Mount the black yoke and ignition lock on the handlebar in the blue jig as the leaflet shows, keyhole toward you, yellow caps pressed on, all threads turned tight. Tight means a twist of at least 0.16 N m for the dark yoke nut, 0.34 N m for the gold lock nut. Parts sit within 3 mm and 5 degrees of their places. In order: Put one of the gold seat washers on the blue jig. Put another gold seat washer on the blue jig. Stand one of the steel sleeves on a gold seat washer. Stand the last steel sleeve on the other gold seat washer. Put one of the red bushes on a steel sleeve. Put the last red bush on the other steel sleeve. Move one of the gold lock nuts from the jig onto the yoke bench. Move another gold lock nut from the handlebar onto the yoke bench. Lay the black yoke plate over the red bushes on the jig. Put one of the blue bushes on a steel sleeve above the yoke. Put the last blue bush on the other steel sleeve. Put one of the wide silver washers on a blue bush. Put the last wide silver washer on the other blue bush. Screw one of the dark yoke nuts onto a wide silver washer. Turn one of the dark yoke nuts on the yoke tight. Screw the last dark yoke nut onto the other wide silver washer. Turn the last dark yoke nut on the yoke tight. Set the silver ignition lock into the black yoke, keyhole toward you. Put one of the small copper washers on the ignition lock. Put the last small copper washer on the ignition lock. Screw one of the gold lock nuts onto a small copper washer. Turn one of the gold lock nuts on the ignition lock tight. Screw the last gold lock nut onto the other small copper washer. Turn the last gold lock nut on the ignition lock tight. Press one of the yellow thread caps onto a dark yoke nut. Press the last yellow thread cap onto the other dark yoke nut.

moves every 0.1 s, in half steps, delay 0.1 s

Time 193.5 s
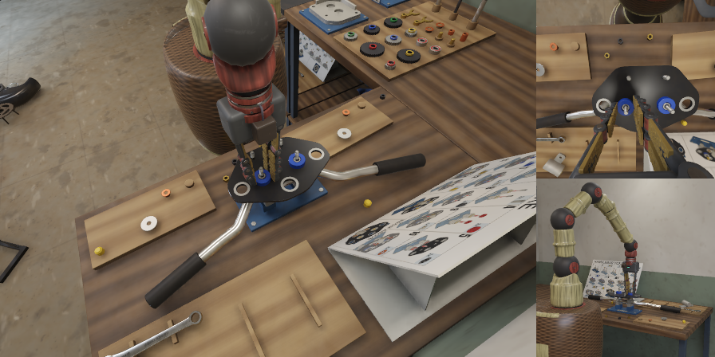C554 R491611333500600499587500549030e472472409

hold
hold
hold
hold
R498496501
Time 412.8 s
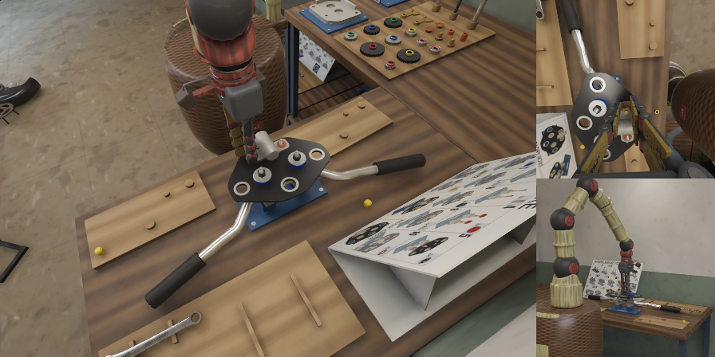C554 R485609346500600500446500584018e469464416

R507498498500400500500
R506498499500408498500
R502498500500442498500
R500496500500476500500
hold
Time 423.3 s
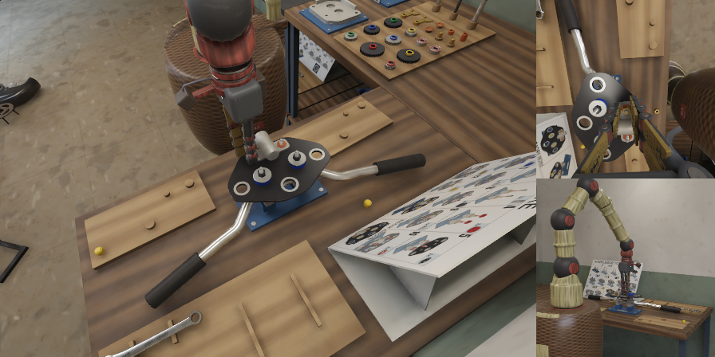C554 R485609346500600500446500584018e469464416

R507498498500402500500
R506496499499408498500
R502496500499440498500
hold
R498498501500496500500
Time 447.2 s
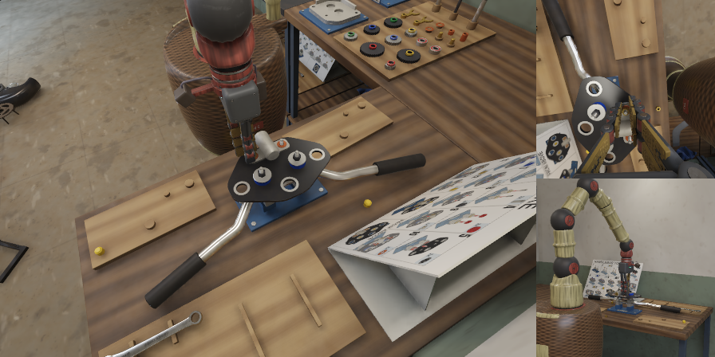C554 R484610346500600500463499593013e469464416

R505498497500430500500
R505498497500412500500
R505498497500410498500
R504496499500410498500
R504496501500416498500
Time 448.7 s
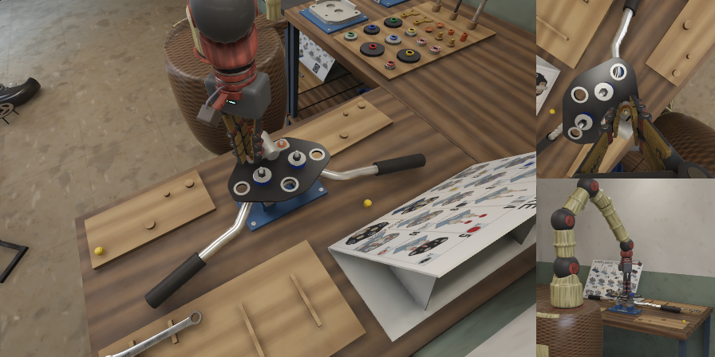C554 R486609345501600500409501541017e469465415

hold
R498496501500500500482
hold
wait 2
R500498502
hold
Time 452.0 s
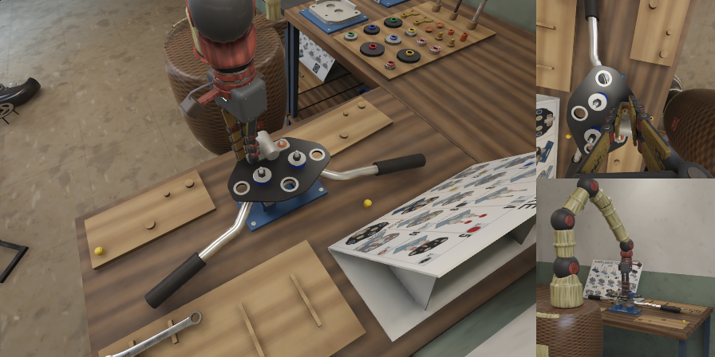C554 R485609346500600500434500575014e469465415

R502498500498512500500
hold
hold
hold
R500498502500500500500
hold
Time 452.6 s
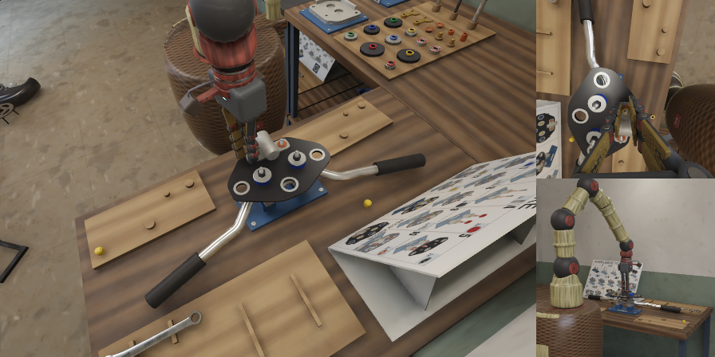C554 R485609346499600500438500578014e469465416

hold
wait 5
R500496502500500500516
R500496500500502498500
hold
R502496500
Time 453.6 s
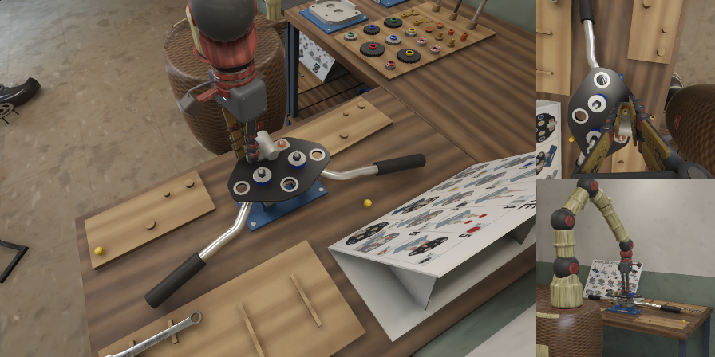C554 R485609346499600500438500578014e469464416

hold
R500498502500502500500
hold
hold
hold
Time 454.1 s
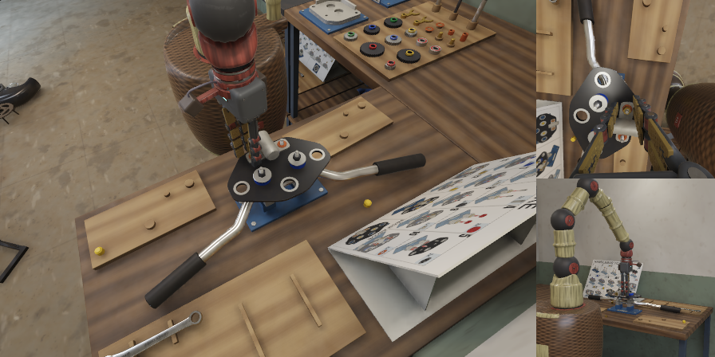C554 R485609345500600500439500579030e469464416

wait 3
R500490502
R499464506500504500500
R499440512500516500500
R499442529498540500500
R500462543500562500500
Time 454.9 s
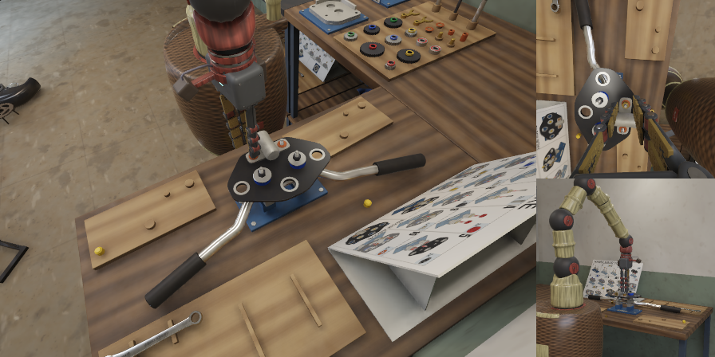C554 R485602347500600500445500584030e468462421

R502486552500574500500
R502500550500576500500
R502508552500576500500
R502508552502576500500
R501508554502576500500
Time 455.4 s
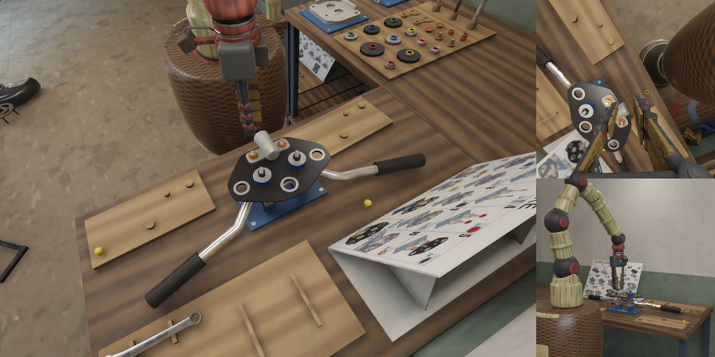C554 R486600360500600499508501600030e466459433

R499508553500578498500
R500510551500578498500
R500514551500576500500
R502528552500576500500
R500546549500570500500
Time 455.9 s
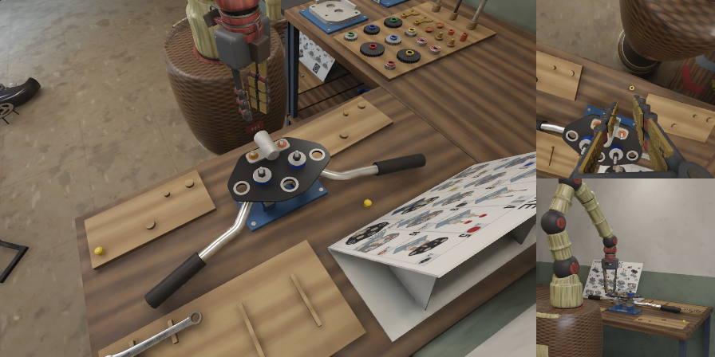C554 R487604373499600499569501572030e464459441

R499574537502550499500
R500596518500528498500
R498604508500512500500
R497594503
R497568503
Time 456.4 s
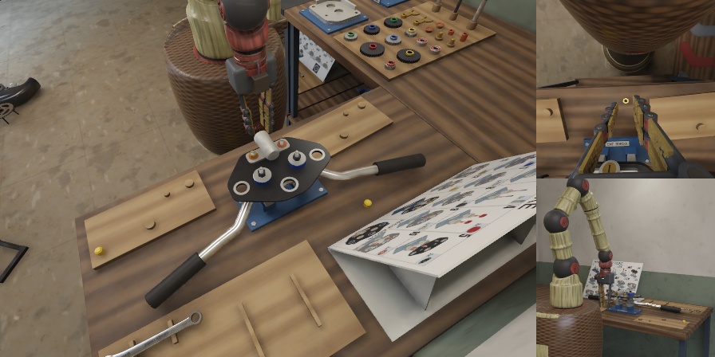C554 R487626379499600500589501546030e469464428

R498544501
R498518501
hold
hold
R498498501
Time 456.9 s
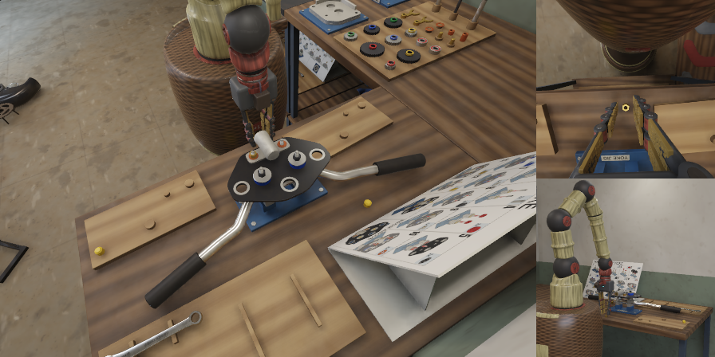C554 R487634379499600500588501547030e473470418

hold
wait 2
R498498501500502498500
R500500502500506498500
R500500502500508500500
R500500502500510500500
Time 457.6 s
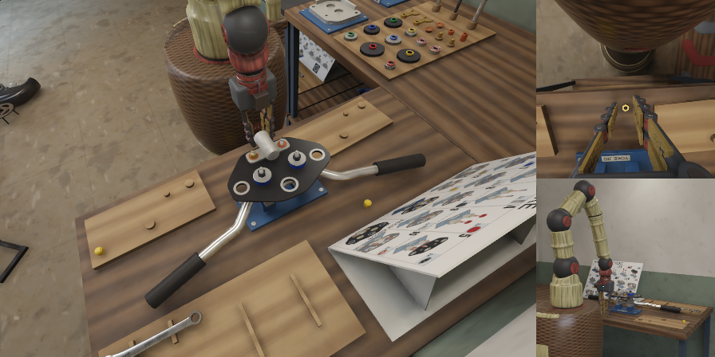C554 R487635379500600500589500545030e473470418

R500502502500510500500
R498504501500508500500
R498506501500504500500
R498508501
R498508501
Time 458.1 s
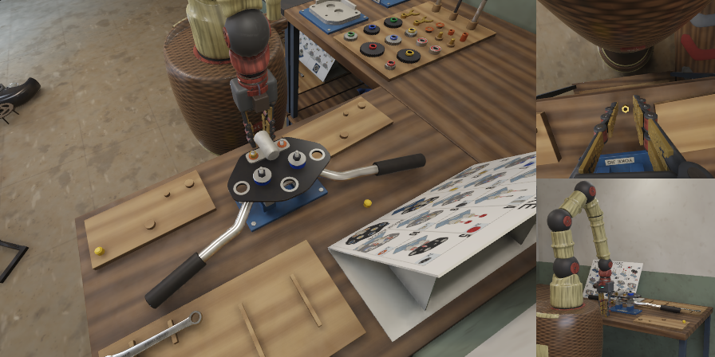C554 R487636380500600500592500539030e474471417

R498508500
hold
R498502501
hold
hold
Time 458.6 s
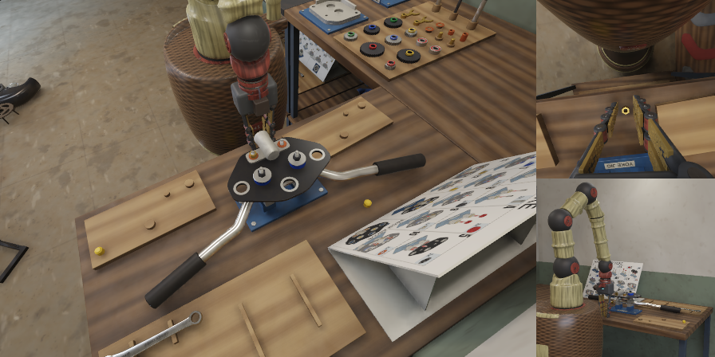C554 R487638379500600500592500539030e474472415

R500496502500502500470
hold
hold
R498498501
hold
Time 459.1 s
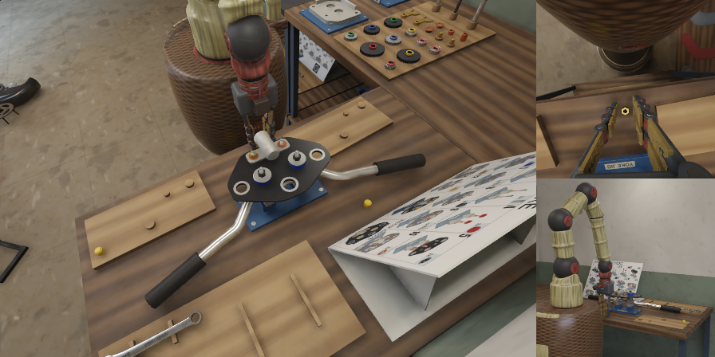C554 R488638380500600500593500538027e474472415

hold
hold
hold
hold
hold
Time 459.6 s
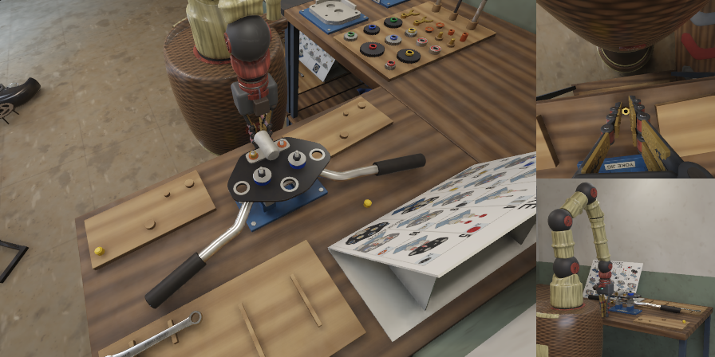C554 R488638380500600500593500538013e474472415

hold
R498482501
R498456500
R498428500
R501408496500502500500
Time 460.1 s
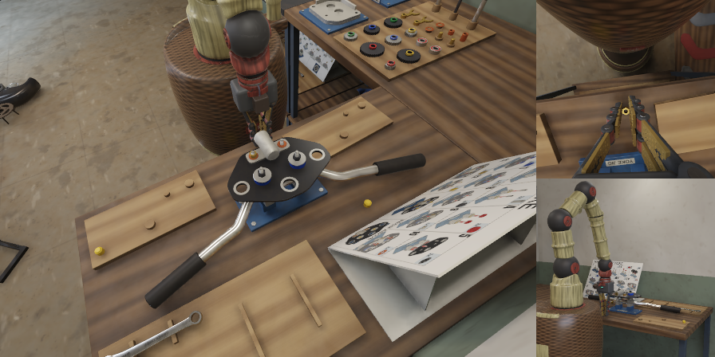C554 R488635380500600500593500538013e473470418

R507400489500510500500
R514402479500520500500
R521412466502534500500
R531424450502550500500
R540442438502562500500
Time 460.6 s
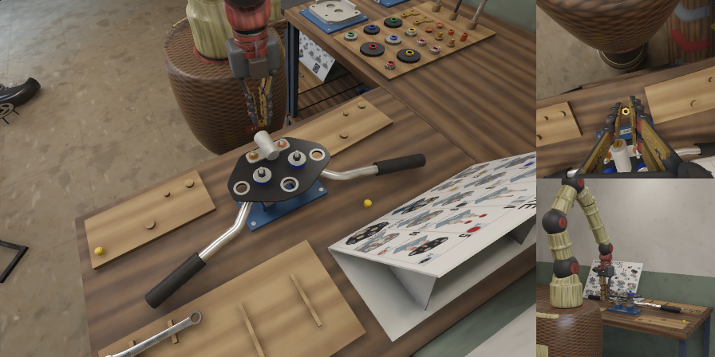C554 R490611376500600499597500525013e466461436

R543462432500566500500
R542476436499564498500
R539482442499560498500
R528492460498546500500
R514508479498526500500
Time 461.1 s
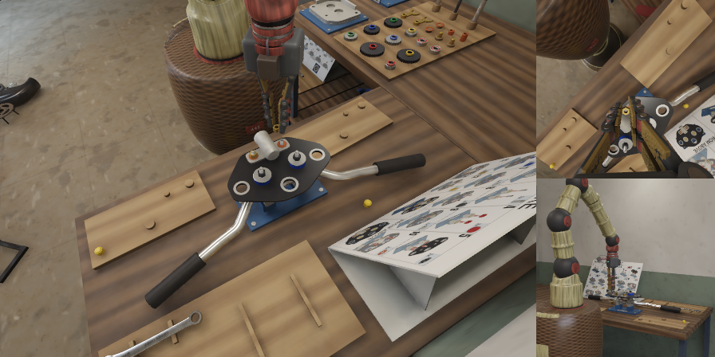C554 R501602360500600501596500471013e470461428

R503516495498510500500
R498508500
hold
hold
hold
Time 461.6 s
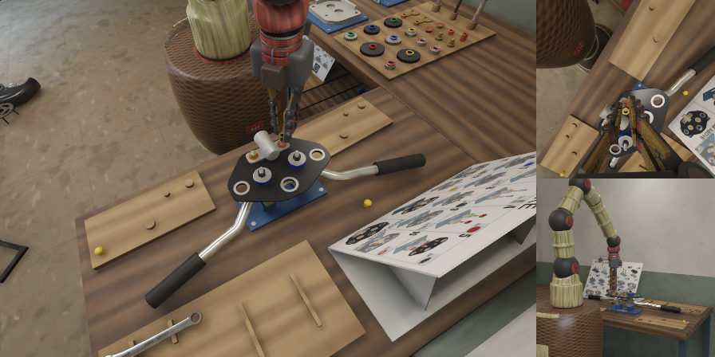C554 R503604357500600500591500459013e472462425

hold
R498502501
R497506503
R497508503
R498506501500500498500
R498508501
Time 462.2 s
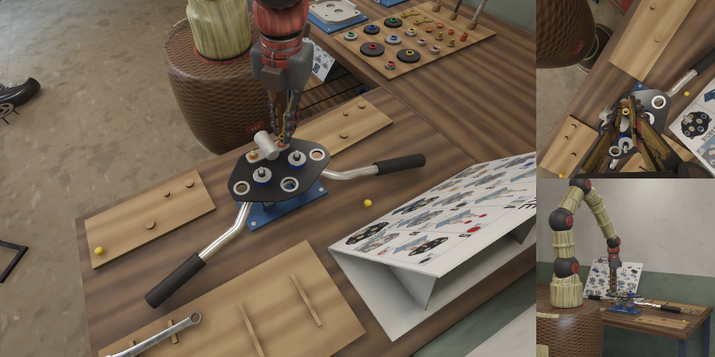C554 R503606357500600500591500460013e473462424

R498508501
R498512500
R498494500
hold
hold
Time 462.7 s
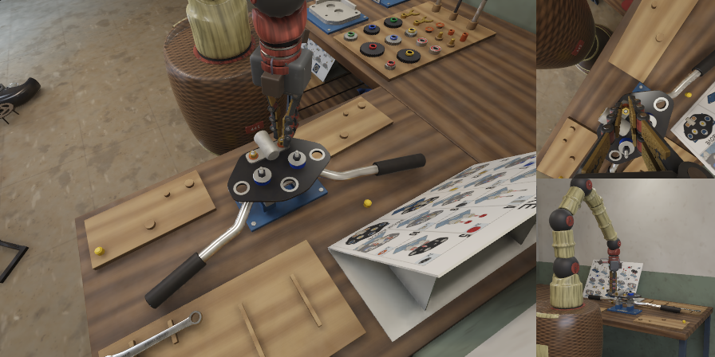C554 R503608357500600501591500459013e473463422

hold
hold
hold
hold
R500502498
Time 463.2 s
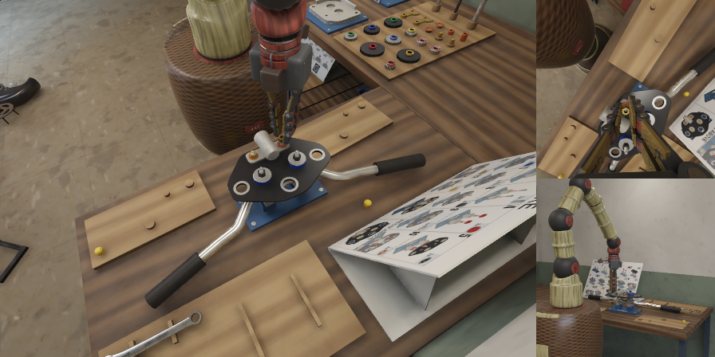C554 R503606357500600500591499460013e473462424

R501502496
R502502499
hold
R501502502
hold
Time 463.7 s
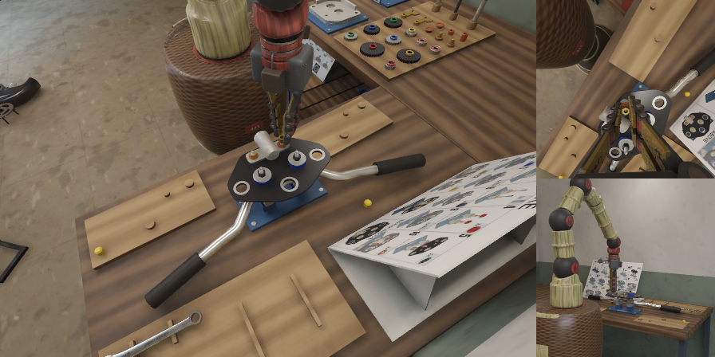C554 R503606357500600500591501459013e473463423

R499502504
R497502503
R495502503
hold
R494502501
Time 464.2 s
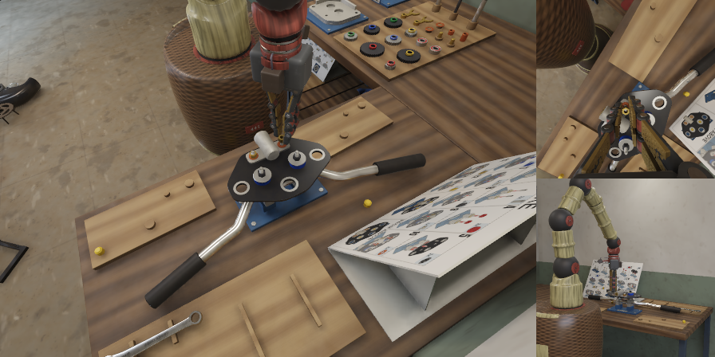C554 R503606357500600500591500460013e473462423

R494498499
R497496497
R499496496
R501496496
hold
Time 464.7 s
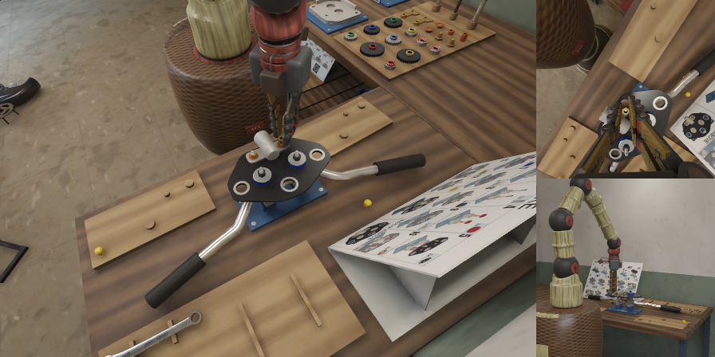C554 R503607357500600501591500459013e473463423

R500498498
R500500500
R500504500
R498508500
R498510500
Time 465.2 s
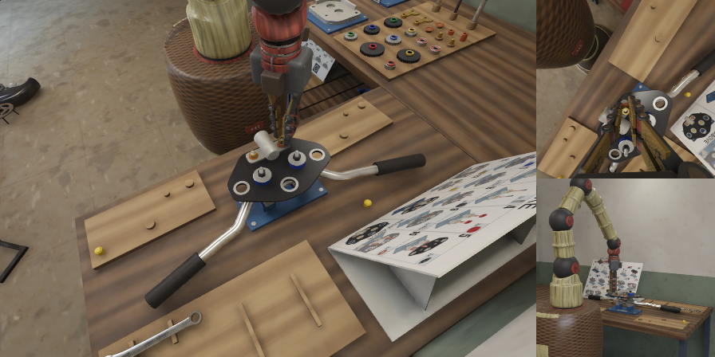C554 R503607357500600500591500459013e473463422

R498506500
R500506498
hold
R498498500
hold
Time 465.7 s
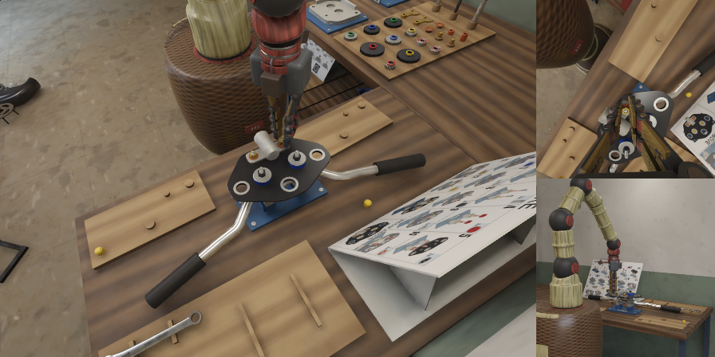C554 R503608357500600500591500459013e474463422

hold
hold
hold
hold
R500498498500510500500
R500498498500522500500
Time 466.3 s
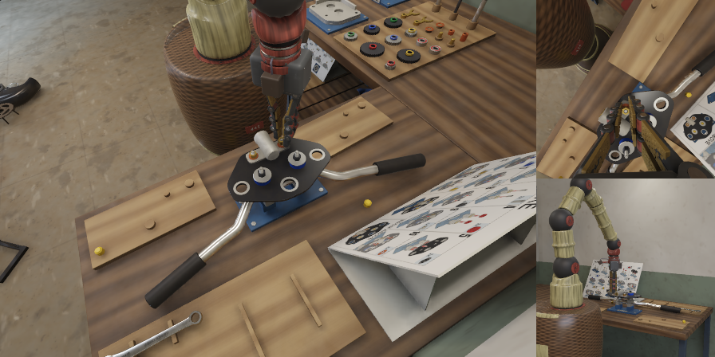C554 R503608357500600500591500459013e473463422

R503498497498544500500
R503500497498562500500
R503498495498572500500
R503498495498574500500
R503498495498576500500
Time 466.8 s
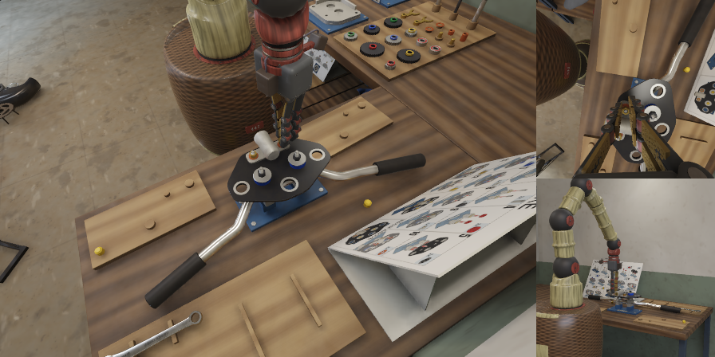C554 R504608356500600500563500422013e474463421

R501500494498570500500
R501498496498546500500
hold
hold
hold
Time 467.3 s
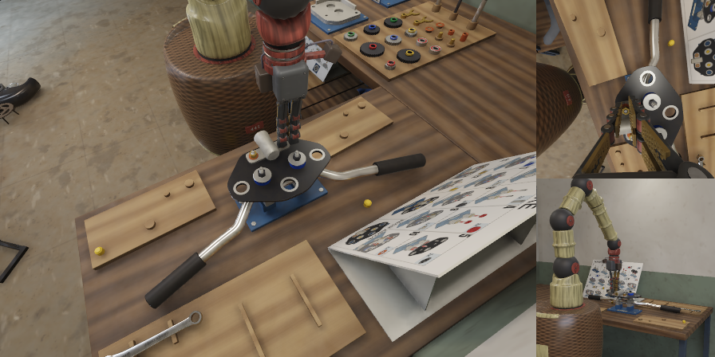C554 R504608356500600500528500404013e474463421

R498498501500500500500
hold
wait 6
R498498500500500500510
R498498500500500500505
R498498500500498500500
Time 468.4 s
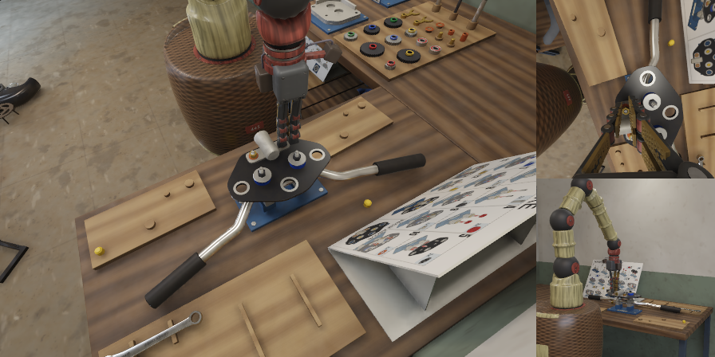C554 R504608356500600500528500404013e474463421

R498498500500488500500
R498498501500456500500
R494498507500424498500
R492496508499406498500
R490496506500402500500
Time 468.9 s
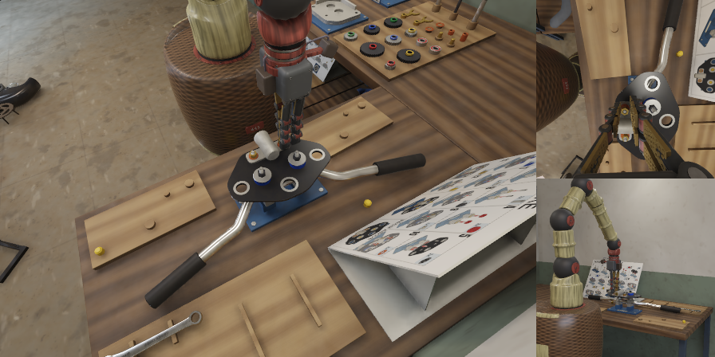C554 R504608356500600500554500416018e474463421

R491496504500402500500
R493498502500408500500
R493498502500440500500
hold
hold
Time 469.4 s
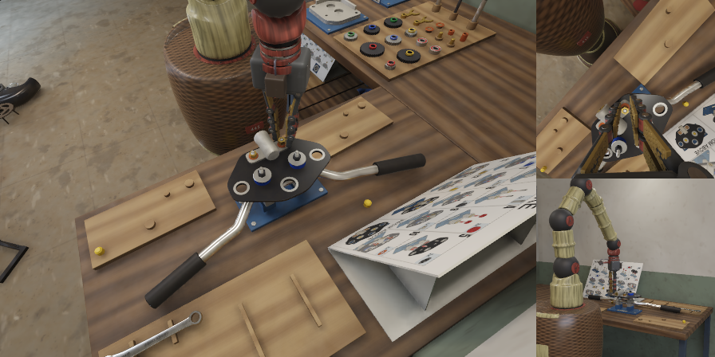C554 R503608357500600500598500478018e473463422

hold
R498498501500500500490
hold
R498496501500502500500
hold
R500496502500504498500
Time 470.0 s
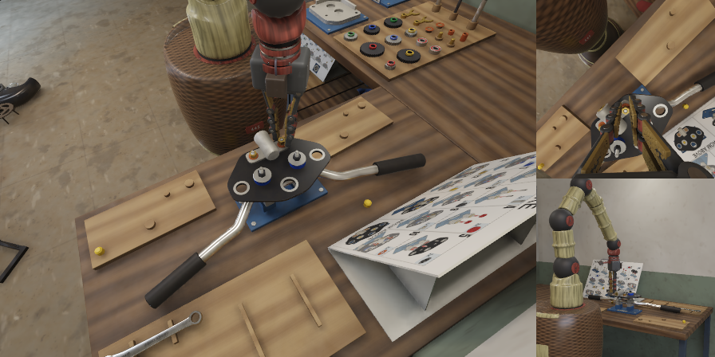C554 R502608357500600500598500479014e473463422

R500496500500512498500
R502496500500542500500
R506496499500576500500
R507496498498594500500
R507496496498600500500
